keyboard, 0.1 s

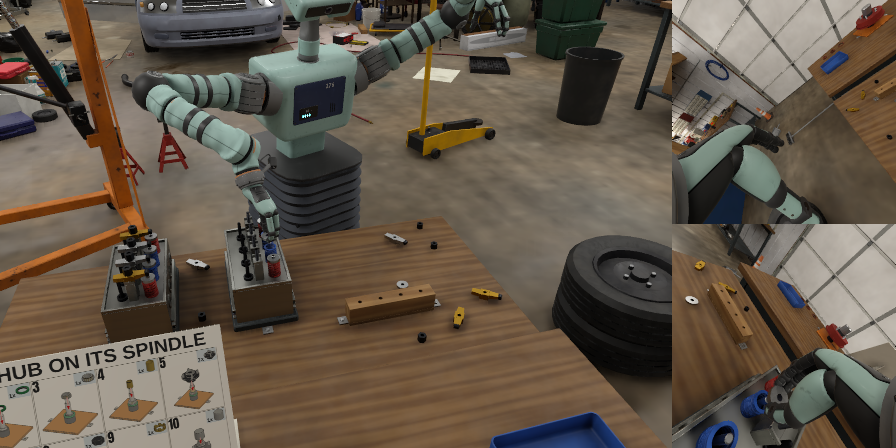R -156 647 991, 0 100 0, 51 0 -86, 21, tips 12 22 104, 18 55 105, 3 57 105. L 405 298 1454, 0 100 0, -57 0 82, 81, tips 13 10 103, 18 -89 104, 3 -90 105. Base. Camera 834, 0 53 85, 100 1 0

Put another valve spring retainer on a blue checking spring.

R> d1 f2 w1 x15
